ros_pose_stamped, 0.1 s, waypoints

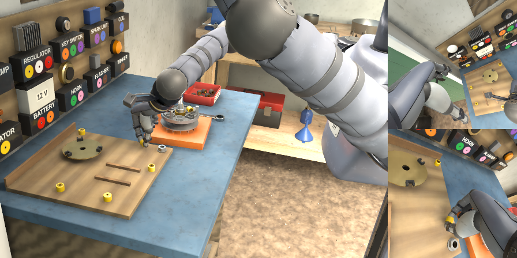R 594 -36 34, 0 0 -100, 73 -68 0, 3, tips 15 33 124, 16 57 125, 6 44 73, -10 40 64, -21 39 58. L 580 119 443, 0 0 -100, -100 -9 0, 96, tips 15 12 123, 21 -106 124, 4 -106 125, -13 -107 122, -28 -104 102. Base. Camera 331 877 570, 12 -88 -46, -98 -17 6
right_pose: {position: {x: 0.5936, y: -0.0361, z: 0.0344}, orientation: {x: 0.918, y: 0.398, z: 0.000, w: 0.001}}
right_gripper: {position: 0.0026}
right_thumb: {thumb_x: 0.0150, thumb_y: 0.0327, thumb_z: 0.1242}
right_index: {index_x: 0.0159, index_y: 0.0571, index_z: 0.1253}
right_middle: {middle_x: 0.0064, middle_y: 0.0435, middle_z: 0.0726}
right_ring: {ring_x: -0.0101, ring_y: 0.0403, ring_z: 0.0642}
right_little: {little_x: -0.0214, little_y: 0.0391, little_z: 0.0579}
left_pose: {position: {x: 0.5797, y: 0.1195, z: 0.4432}, orientation: {x: 0.738, y: -0.675, z: 0.000, w: 0.002}}
left_gripper: {position: 0.0960}
left_thumb: {thumb_x: 0.0151, thumb_y: 0.0120, thumb_z: 0.1231}
left_index: {index_x: 0.0211, index_y: -0.1057, index_z: 0.1242}
left_middle: {middle_x: 0.0040, middle_y: -0.1062, middle_z: 0.1253}
left_ring: {ring_x: -0.0125, ring_y: -0.1069, ring_z: 0.1215}
left_little: {little_x: -0.0281, little_y: -0.1044, little_z: 0.1022}
base: {forward: 0.0000, left: 0.0000, turn_left: 0.000}

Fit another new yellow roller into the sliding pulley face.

right_pose: {position: {x: 0.5770, y: -0.0730, z: 0.0847}, orientation: {x: 0.870, y: 0.491, z: -0.014, w: 0.046}}
right_gripper: {position: 0.0000}
right_thumb: {thumb_x: 0.0170, thumb_y: 0.0467, thumb_z: 0.1202}
right_index: {index_x: 0.0179, index_y: 0.0451, index_z: 0.1213}
right_middle: {middle_x: 0.0064, middle_y: 0.0435, middle_z: 0.0696}
right_ring: {ring_x: -0.0100, ring_y: 0.0402, ring_z: 0.0595}
right_little: {little_x: -0.0208, little_y: 0.0391, little_z: 0.0544}
left_pose: {position: {x: 0.5794, y: 0.1195, z: 0.4434}, orientation: {x: 0.733, y: -0.681, z: 0.000, w: 0.001}}
